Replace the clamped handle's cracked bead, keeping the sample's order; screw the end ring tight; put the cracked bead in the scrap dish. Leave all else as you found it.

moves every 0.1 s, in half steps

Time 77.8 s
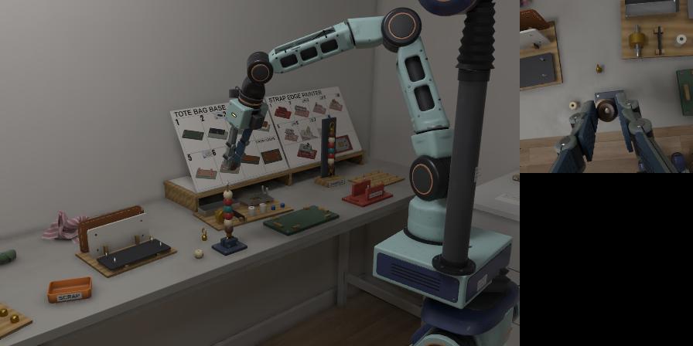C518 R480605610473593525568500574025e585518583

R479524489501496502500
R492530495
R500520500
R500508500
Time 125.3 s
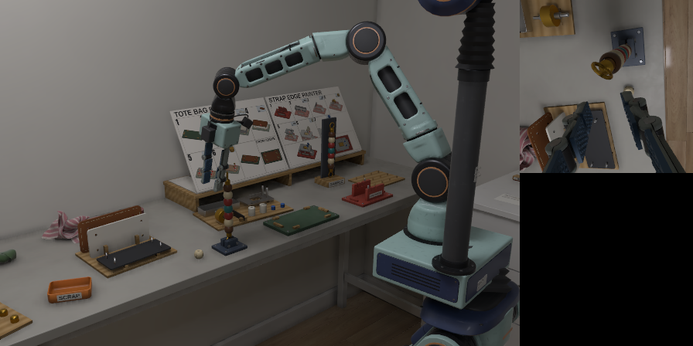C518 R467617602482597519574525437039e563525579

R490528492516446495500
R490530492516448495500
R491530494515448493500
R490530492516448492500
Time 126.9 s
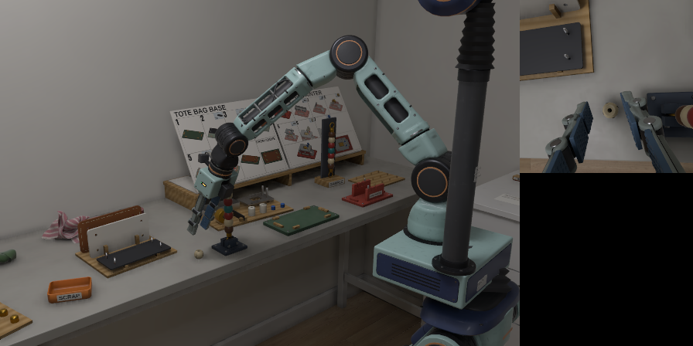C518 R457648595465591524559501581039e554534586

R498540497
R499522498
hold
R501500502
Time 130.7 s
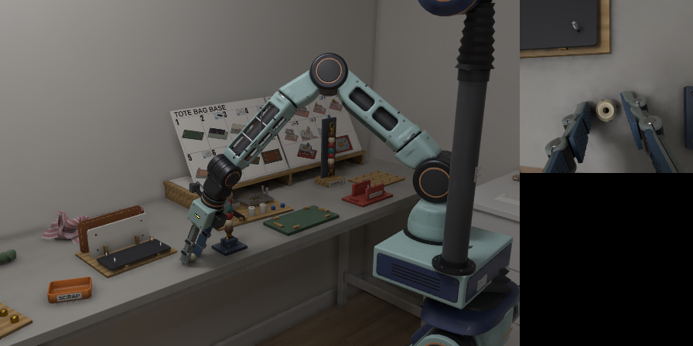C518 R452665589465590524556500583040e542544584

R500500500
hold
hold
hold
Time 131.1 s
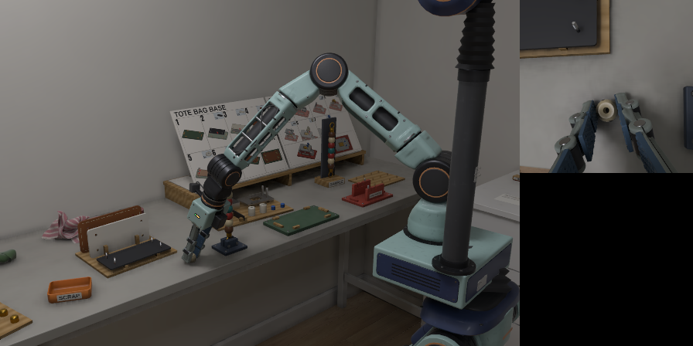C518 R452665589465590524556500583025e542544584

hold
R500500500500500500495
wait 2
R500482500
R500460500
R503446501
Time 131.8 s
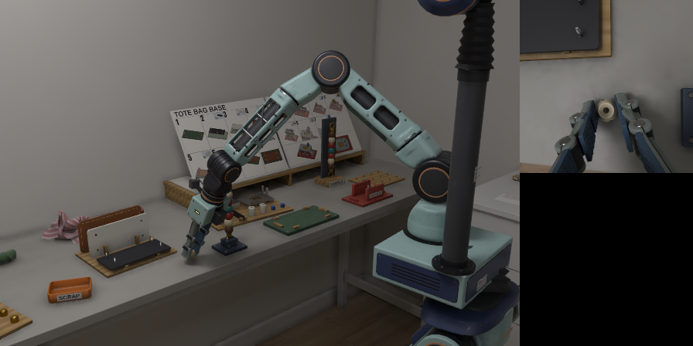C518 R452660589465590524556500583025e544542584

R501442497
R493438481500502500500
R486438462500506500500
R477452436500510500500
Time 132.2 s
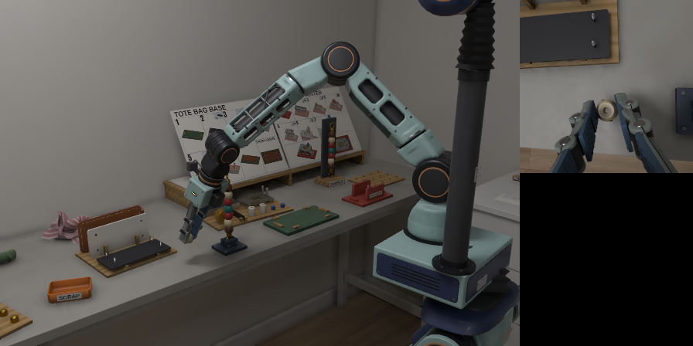C518 R451647584465590524557500582025e548537582

R471466419503512501500
R467472408503514501500
R467472408501516502500
R468472409501516502500
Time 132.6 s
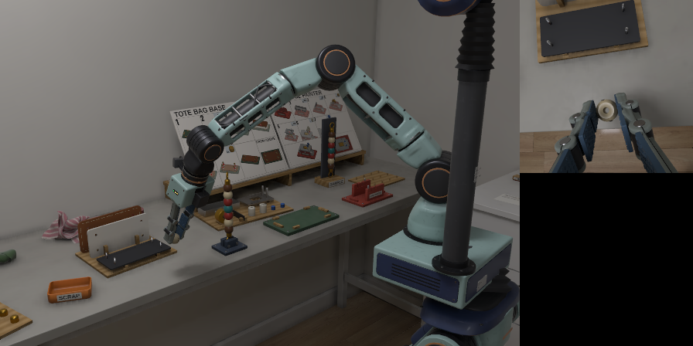C518 R444640566467590529566500575025e542539571

R468474409502514503500
R467472408502514503500
R468472409501516502500
R468474409501516502500
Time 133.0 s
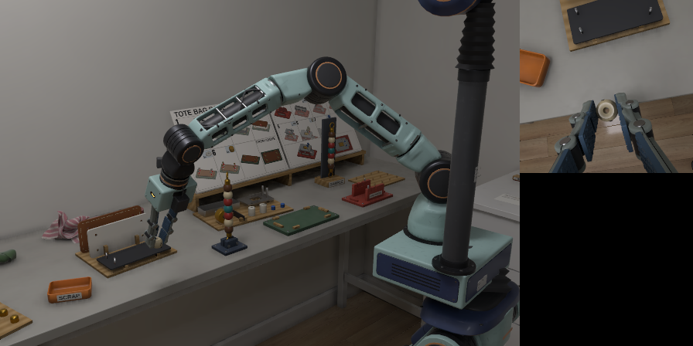C518 R436634546470589534574500567025e534545557

R467474412502514503500
R470476420502510503500
R474482431501508502500
R483502454
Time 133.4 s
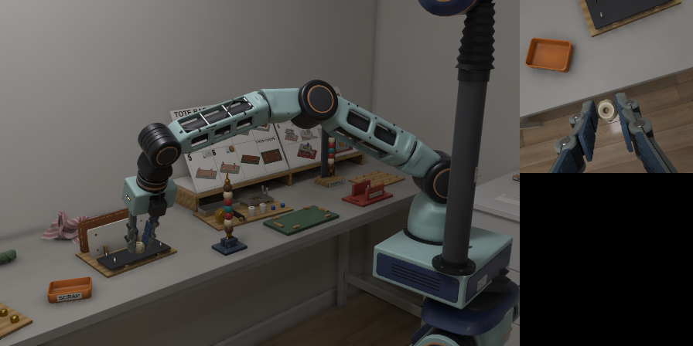C518 R430629529472588537580500560025e527556541

R490518476501502502500
R496516493
R499506498
hold
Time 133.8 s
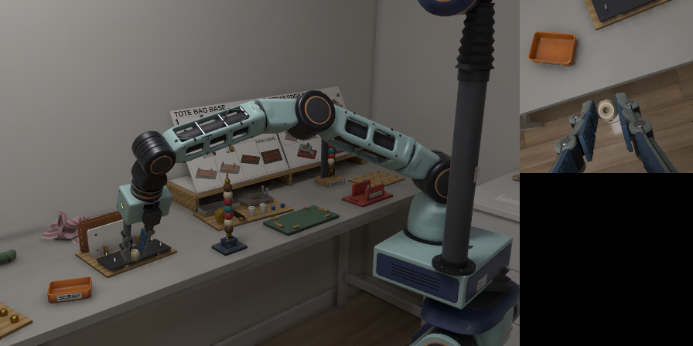C518 R428631526472588538580500559025e526560538

hold
hold
B505504500
B512512500
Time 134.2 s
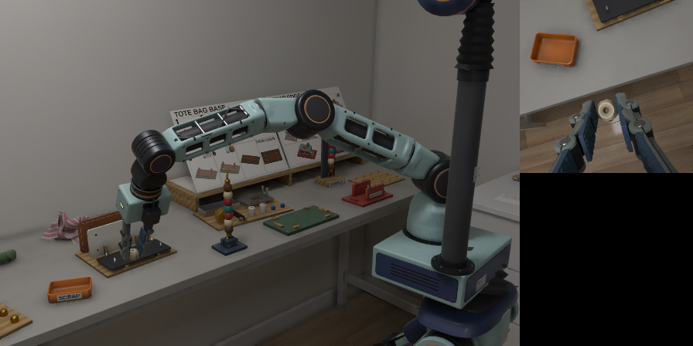C518 R427631526471588538580501560025e525560538

B521520500
B527526500
B531530501
B531530501
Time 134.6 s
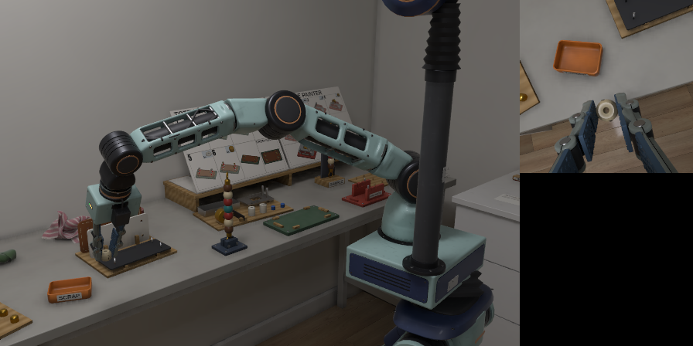C518 R410631525472588538580500560025e510560538

B530528500
B525524500
B518517500
B510509500
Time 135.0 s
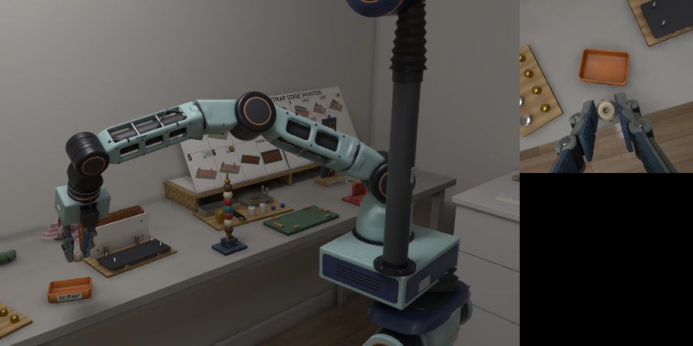C518 R396631525472588538580500560025e495560538

hold
hold
hold
hold
hold
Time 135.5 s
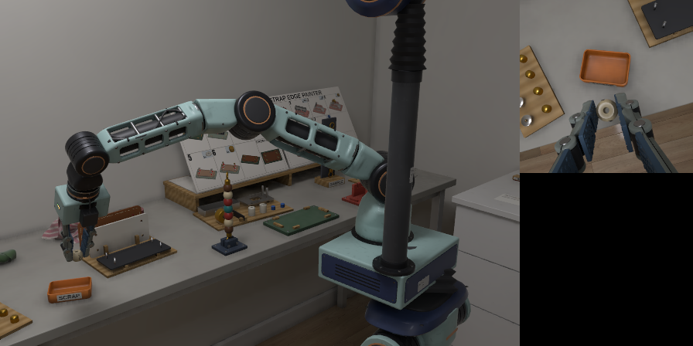C518 R396631526472588538580500560025e494560539

R490510513
R478520530
R466532547
R459538556
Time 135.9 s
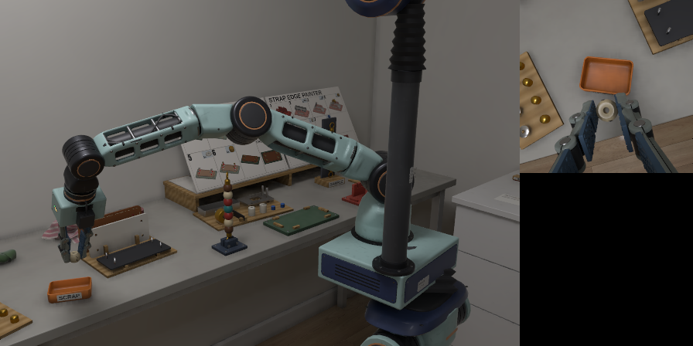C518 R392635532472588538580500559025e491564540

R457548559
R458554558
R467564546
R477572531
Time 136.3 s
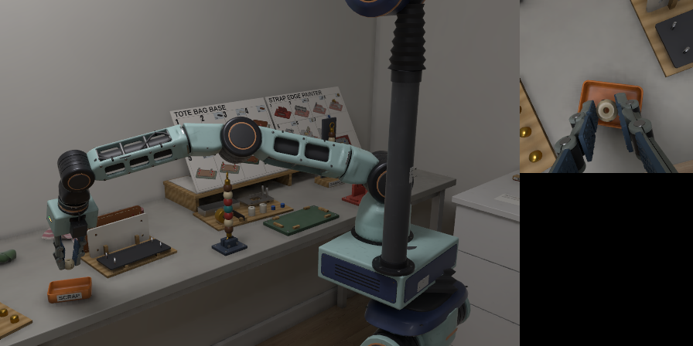C518 R384647544473588538580500560025e487576543

R486570516
R494558506
R498544501
R500536500
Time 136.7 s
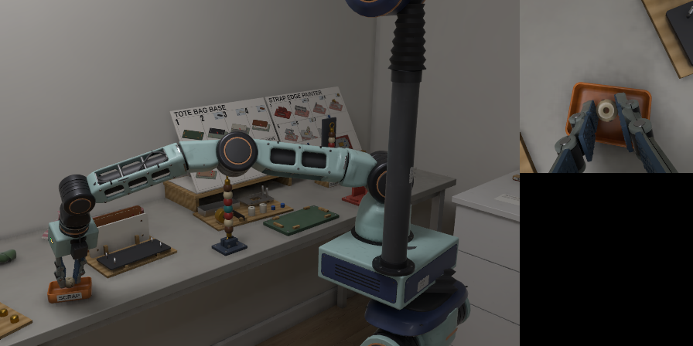C518 R382660546472588538580500560025e485583543

R502524499
R502516499
R500508500
hold
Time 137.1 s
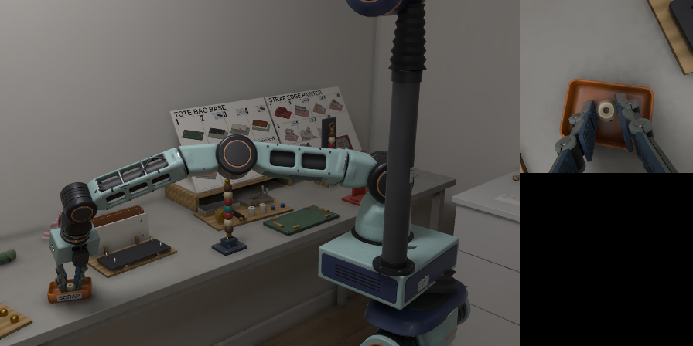C518 R382663546472588538580500560025e485584543

hold
R500500500
hold
hold
hold
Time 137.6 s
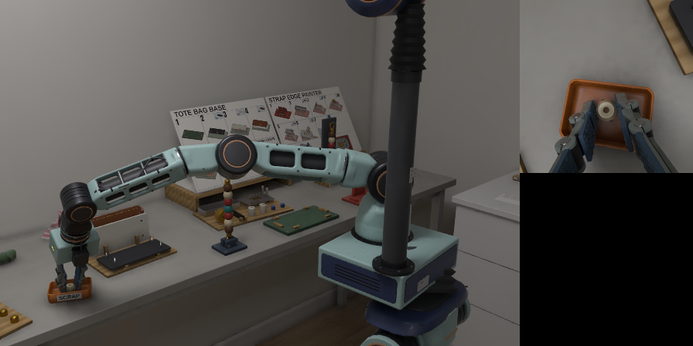C518 R382663546472588538580500560025e485584543

R500500500500500500514
R500500500500500500507
hold
hold
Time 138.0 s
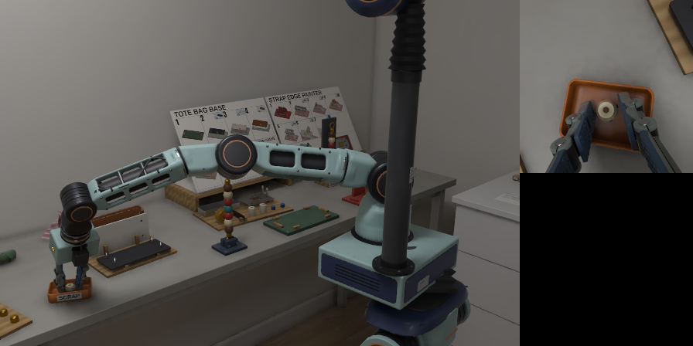C518 R382664546472588538580500560032e485584543

R500494500
R500478500
R502460499
R502448499
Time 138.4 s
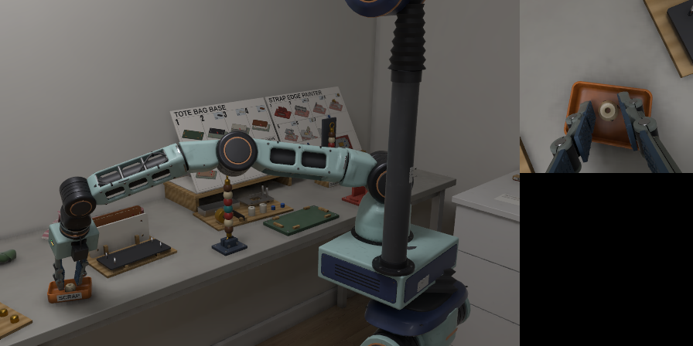C518 R382659546472588538580500560032e485582543

R507440500500500500538
R520432502
R537430503
R553444503
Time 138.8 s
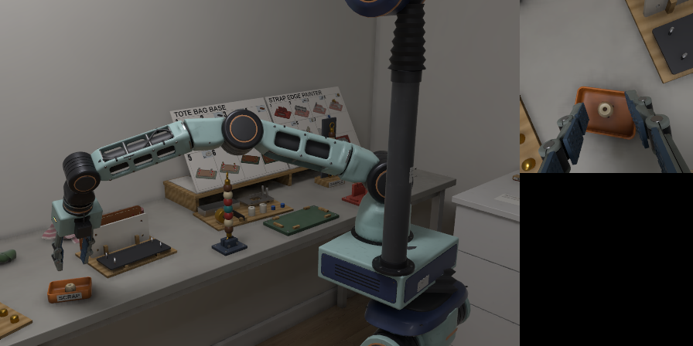C518 R387645546471588538580500560056e489568547

R560462503
R550476502
R532486502
R513494502
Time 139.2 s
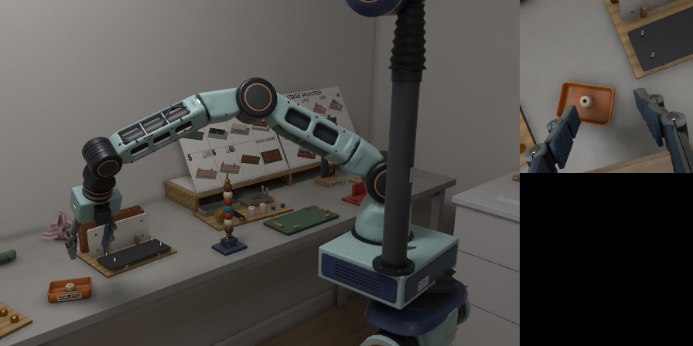C518 R397639546471588538580501560070e496553551

hold
hold
hold
hold
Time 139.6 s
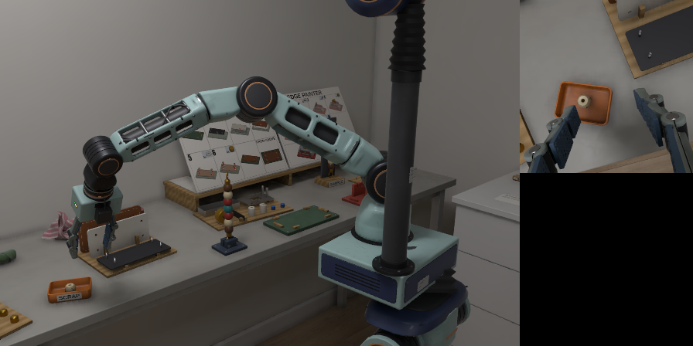C518 R397638547472588538580500560070e496553551

hold
hold
hold
hold
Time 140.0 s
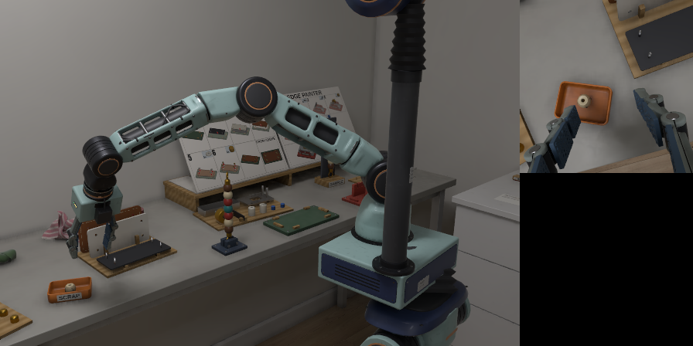C518 R397638547472588538580500560070e496553551

hold
hold
hold
hold
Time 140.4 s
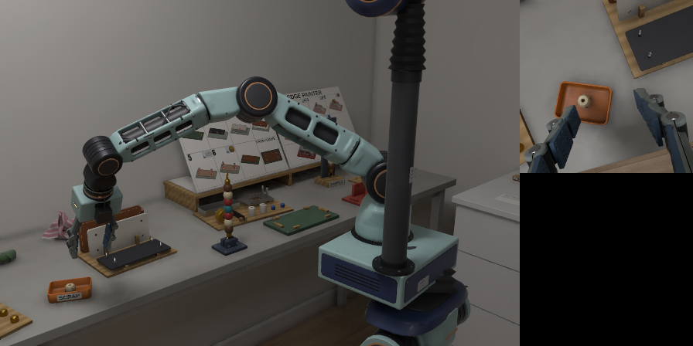C518 R397638547472588538580500560070e496553551

done
